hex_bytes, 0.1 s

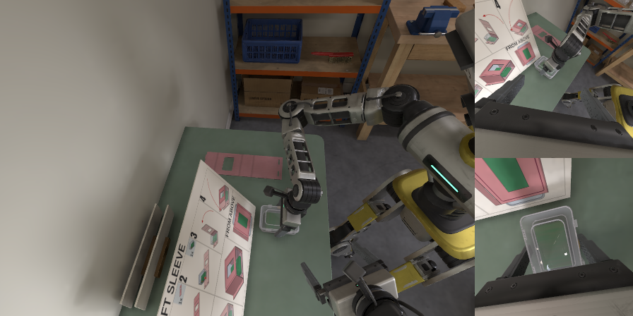R 82 834 361, -29 95 4, 13 0 99, 89. L 161 594 166, -22 62 75, 94 -7 33, 110. Base. Camera 1658, -5 80 60, 100 7 0

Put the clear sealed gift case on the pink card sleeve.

8178007B7800800800487800800800800800800000800800800
